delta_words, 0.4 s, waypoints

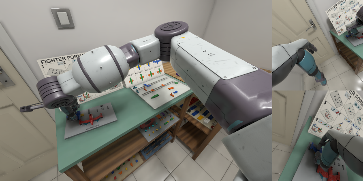R -322 425 366, 2 100 -1, -39 2 92, 2, tips 24 42 133, 27 73 135, 9 56 78. L -489 205 24, 0 100 0, 55 0 -83, 119, tips 22 14 152, 30 -130 154, 6 -130 154. Base. Head -34 36. Camera 449, 0 58 81, 100 0 0

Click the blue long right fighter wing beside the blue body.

R left 1 down 9 near 1 tipaway 2 cw 1 tipright 2 close 2t501505498i501496498m500500500 L right 0 tipaway 0 B500500500 E501500
